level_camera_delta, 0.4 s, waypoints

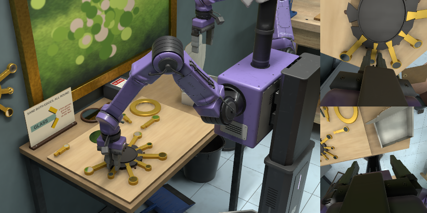R 170 701 1648, 0 100 0, 62 0 78, 94. L -176 991 1228, 0 100 0, 95 0 -31, 21. Base. Camera 1035, 0 52 86, 100 1 0

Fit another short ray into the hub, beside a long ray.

R500500500 L436481536500508500506 B500500500
